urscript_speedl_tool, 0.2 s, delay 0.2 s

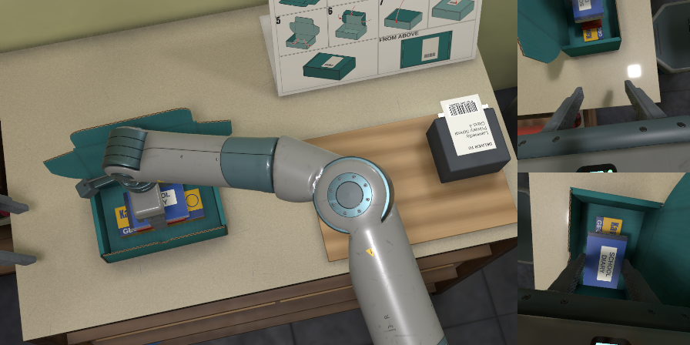R -186 1243 357, 1 100 0, -24 1 97, 71. L -406 1195 288, 33 94 9, 24 0 -97, 83. Base. Camera 1324, 0 95 32, 100 0 0

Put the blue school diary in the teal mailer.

speedl(in_tool([-0.001, -0.002, 0.020, 0.00, 0.00, 0.00]), a=5) # right
rq_move(138) # right
speedl(in_tool([0.000, 0.000, 0.000, 0.00, 0.00, 0.00]), a=5) # left
rq_move(90) # left
set_base([0.000, 0.000, 0.00])
